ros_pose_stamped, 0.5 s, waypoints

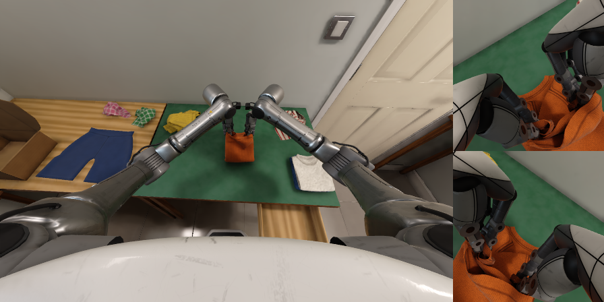R 629 -109 909, -42 14 -90, 90 17 -40, 0, tips 17 41 135, 25 54 136, 5 57 135, -11 51 131. L 629 -17 911, -42 -15 -90, -91 15 40, 0, tips 18 -46 135, 26 -55 136, 5 -57 134, -11 -51 131. Base. Head 0 56. Camera 128 -1 1498, 55 0 -83, 0 -100 0
right_pose: {position: {x: 0.6287, y: -0.1094, z: 0.9089}, orientation: {x: -0.640, y: -0.735, z: 0.088, w: 0.208}}
right_gripper: {position: 0.0000}
right_thumb: {thumb_x: 0.0169, thumb_y: 0.0414, thumb_z: 0.1353}
right_index: {index_x: 0.0254, index_y: 0.0543, index_z: 0.1358}
right_middle: {middle_x: 0.0052, middle_y: 0.0566, middle_z: 0.1348}
right_ring: {ring_x: -0.0112, ring_y: 0.0512, ring_z: 0.1313}
left_pose: {position: {x: 0.6292, y: -0.0173, z: 0.9107}, orientation: {x: 0.646, y: -0.728, z: -0.086, w: 0.210}}
left_gripper: {position: 0.0000}
left_thumb: {thumb_x: 0.0178, thumb_y: -0.0462, thumb_z: 0.1346}
left_index: {index_x: 0.0264, index_y: -0.0553, index_z: 0.1361}
left_middle: {middle_x: 0.0053, middle_y: -0.0569, middle_z: 0.1338}
left_ring: {ring_x: -0.0111, ring_y: -0.0512, ring_z: 0.1310}
base: {forward: 0.0000, left: 0.0000, turn_left: 0.000}
head: {pan: 0.002, tilt: 0.978}

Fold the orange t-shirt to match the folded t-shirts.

right_pose: {position: {x: 0.6755, y: -0.1089, z: 0.8751}, orientation: {x: -0.649, y: -0.716, z: 0.105, w: 0.236}}
right_thumb: {thumb_x: 0.0227, thumb_y: 0.0823, thumb_z: 0.1145}
right_index: {index_x: 0.0187, index_y: 0.0316, index_z: 0.1244}
right_middle: {middle_x: 0.0058, middle_y: 0.0475, middle_z: 0.1300}
right_ring: {ring_x: -0.0111, ring_y: 0.0519, ring_z: 0.1311}
left_pose: {position: {x: 0.6754, y: -0.0145, z: 0.8759}, orientation: {x: 0.654, y: -0.711, z: -0.102, w: 0.239}}
left_thumb: {thumb_x: 0.0226, thumb_y: -0.0840, thumb_z: 0.1139}
left_index: {index_x: 0.0198, index_y: -0.0323, index_z: 0.1251}
left_middle: {middle_x: 0.0056, middle_y: -0.0486, middle_z: 0.1296}
base: {forward: 0.0002, left: 0.0000, turn_left: 0.001}
